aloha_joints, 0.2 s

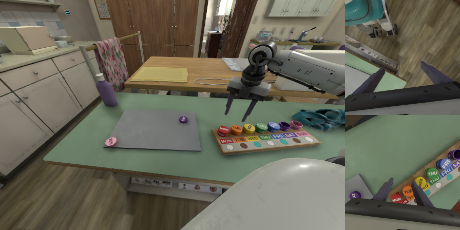R joints 69 95 -57 111 -89 101 88, 337 -504 1022, 2 -8 -100, -95 -32 0, 65. L joints 130 55 -97 105 120 -109 53, 381 270 1181, 0 0 -100, 0 100 0, 128. Torso joints 384. Head -32 40. Camera 142 -44 1363, 65 -40 -64, -52 -85 0
[2.275, 0.960, -1.690, 1.826, 2.091, -1.906, 0.931, 1.00, 1.201, 1.660, -0.992, 1.943, -1.551, 1.754, 1.530, 0.51, 0.384, -0.550, 0.698]

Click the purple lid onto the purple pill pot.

[2.274, 0.962, -1.690, 1.827, 2.091, -1.905, 0.931, 1.00, 1.206, 1.495, -0.957, 1.956, -1.619, 1.815, 1.595, 0.51, 0.384, -0.547, 0.701]
